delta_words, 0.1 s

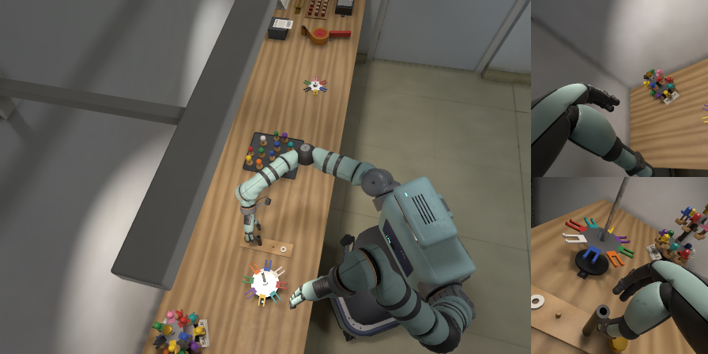R -115 1374 512, 29 95 -10, -35 0 -94, 37, tips 13 14 104, 17 64 105, 3 64 105. L 62 858 166, 0 100 0, 95 0 30, 81, tips 13 10 103, 18 -89 104, 3 -90 105. Base. Camera 1498, -5 87 49, 100 6 0

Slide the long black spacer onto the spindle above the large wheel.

R right 1 down 5 near 1 close 5t500504500i500498500m501499500 L right 0 B500500500
